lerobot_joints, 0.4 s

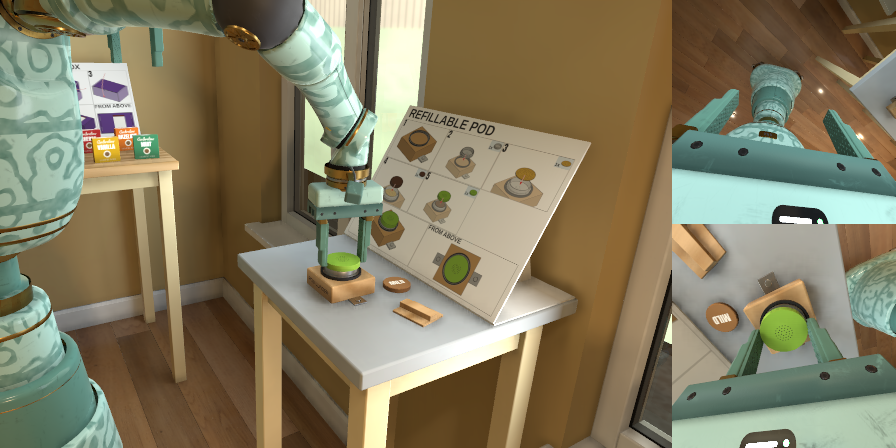R joints 83 94 -113 103 101 -67 -21, 288 -535 59, -1 0 -100, -77 64 1, 57. L joints 121 12 -98 107 -95 98 -119, 349 -6 339, 0 0 -100, 0 -100 0, 110. Torso joints 402. Base. Camera -412 -922 403, 82 47 -34, 51 -86 3
{"right_j1.pos": 82.9, "right_j2.pos": 93.8, "right_j3.pos": -112.9, "right_j4.pos": 103.1, "right_j5.pos": 100.7, "right_j6.pos": -66.8, "right_j7.pos": -20.6, "right_grip.pos": 52, "left_j1.pos": 120.9, "left_j2.pos": 12.5, "left_j3.pos": -97.6, "left_j4.pos": 107.0, "left_j5.pos": -95.2, "left_j6.pos": 97.7, "left_j7.pos": -118.9, "left_grip.pos": 100, "t1.pos": 402.2, "forward.pos": 0.0, "left.pos": 0.0, "turn_left.pos": 0.0}

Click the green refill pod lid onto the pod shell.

{"right_j1.pos": 81.6, "right_j2.pos": 92.4, "right_j3.pos": -114.0, "right_j4.pos": 101.7, "right_j5.pos": 99.8, "right_j6.pos": -63.8, "right_j7.pos": -21.3, "right_grip.pos": 38, "left_j1.pos": 120.9, "left_j2.pos": 12.3, "left_j3.pos": -97.6, "left_j4.pos": 106.8, "left_j5.pos": -95.2, "left_j6.pos": 97.7, "left_j7.pos": -119.0, "left_grip.pos": 100, "t1.pos": 402.2, "forward.pos": 0.0, "left.pos": 0.0, "turn_left.pos": 0.0}
